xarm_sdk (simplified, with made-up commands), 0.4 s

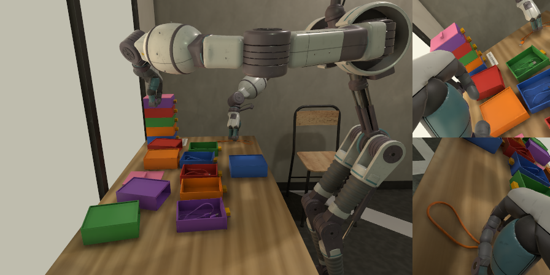R 473 -314 -2, -1 2 -100, 31 95 1, 0, tips 26 50 127, 29 67 127, 9 54 89. L 819 139 305, 0 0 -100, 2 100 0, 24, tips 24 -27 133, 25 -89 136, 9 -54 93. Base. Camera 589 1196 509, 3 -95 -31, -100 -3 -3
right.set_servo_cartesian([472.7, -314.4, -2.1, 179.4, -1.1, 161.9])
right.set_gripper_position(0)
right.move_thumb(26.0, 49.7, 126.5)
right.move_index(29.4, 66.9, 126.8)
right.move_middle(8.8, 54.0, 88.8)
left.set_servo_cartesian([818.9, 139.2, 305.3, -179.9, -0.2, 179.1])
left.set_gripper_position(168)
left.move_thumb(23.9, -27.5, 133.1)
left.move_index(24.8, -88.8, 135.6)
left.move_middle(8.9, -54.0, 93.1)
base.move(0.0, 0.0, 0.0)

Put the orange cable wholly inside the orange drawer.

right.set_servo_cartesian([472.4, -314.6, -1.9, 179.4, -1.1, 161.9])
right.set_gripper_position(110)
right.move_thumb(24.0, 33.1, 133.1)
right.move_index(25.3, 84.0, 135.6)
right.move_middle(8.8, 54.0, 92.7)
left.set_servo_cartesian([818.8, 139.3, 305.2, -179.9, -0.2, 179.1])
left.set_gripper_position(171)
left.move_thumb(24.0, -26.8, 133.2)
left.move_index(24.6, -88.8, 135.5)
left.move_middle(8.9, -54.0, 93.2)
base.move(0.1, 0.0, 0.0)
